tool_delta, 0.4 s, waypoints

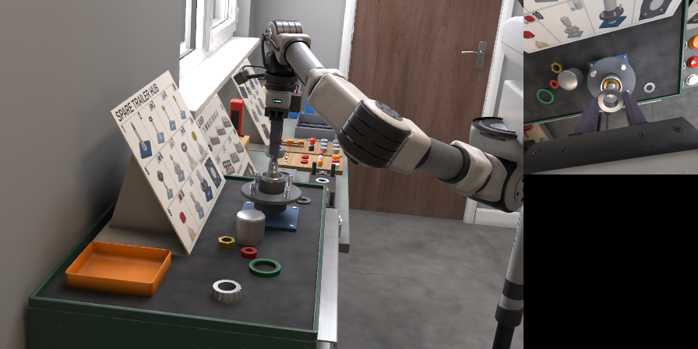R 56 401 1354, 0 100 0, 10 0 99, 42. Base. Camera 567, 2 33 95, 100 -7 0

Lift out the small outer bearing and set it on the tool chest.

R484440522500500500490 B500500500
